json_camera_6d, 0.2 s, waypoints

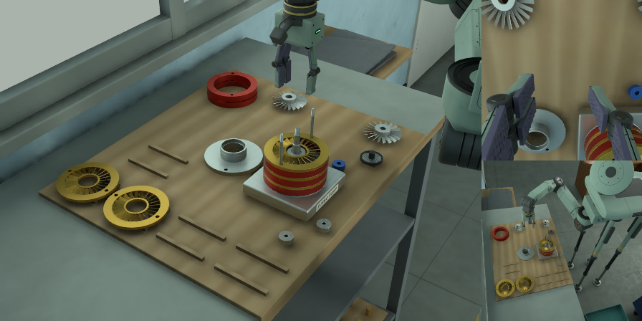R 114 -162 1310, 1 82 58, 79 35 -50, 55. Base. Camera 780, -1 -81 -59
{"arm": {"position": [0.114, -0.162, 1.310], "rotation": [0.609, -0.464, 0.643, 0.793, 0.346, -0.502], "gripper": 0.055}, "base": [0.000, 0.000, 0.000]}

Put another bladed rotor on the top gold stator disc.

{"arm": {"position": [0.116, -0.165, 1.375], "rotation": [0.626, -0.460, 0.630, 0.780, 0.365, -0.508], "gripper": 0.050}, "base": [0.000, 0.000, 0.000]}
